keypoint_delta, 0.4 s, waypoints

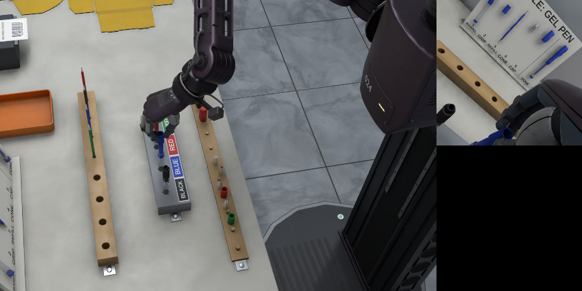R -56 995 776, -2 100 2, -98 -2 -21, 8, tips 12 29 105, 20 49 105, 6 49 106, -8 34 51, -18 34 46. Base. Camera 1146, 5 80 60, 100 -6 0

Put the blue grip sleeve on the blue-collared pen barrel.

R502522498489500501504500505t500506498i500498499m500495498r500500500l500500500 B500500500
